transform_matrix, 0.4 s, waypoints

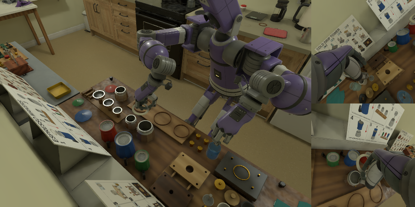R 549 20 232, -14 8 -99, 87 -46 -16, 0, tips 18 34 107, 19 53 107, 6 45 64, -10 42 57. L 460 340 303, 0 0 -100, -100 0 0, 26, tips 15 -26 125, 24 -67 126, 6 -67 125, -10 -40 66. Base. Camera 865 512 832, -42 -58 -70, -81 59 0
right matrix: 0.466 0.874 -0.142 0.549 0.885 -0.459 0.077 0.020 0.002 -0.161 -0.987 0.232; gripper: 0.000; thumb: 0.018 0.034 0.107; index: 0.019 0.053 0.107; middle: 0.006 0.045 0.064; ring: -0.010 0.042 0.057
left matrix: -0.004 -1.000 0.003 0.460 -1.000 0.004 -0.003 0.340 0.003 -0.003 -1.000 0.303; gripper: 0.026; thumb: 0.015 -0.026 0.125; index: 0.024 -0.067 0.126; middle: 0.006 -0.067 0.125; ring: -0.010 -0.040 0.066
base: 0.000 0.000 0.000

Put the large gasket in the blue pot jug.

right matrix: 0.473 0.870 -0.141 0.641 0.881 -0.467 0.074 0.019 -0.002 -0.159 -0.987 0.150; thumb: 0.018 0.039 0.104; index: 0.020 0.049 0.105; ring: -0.010 0.041 0.058
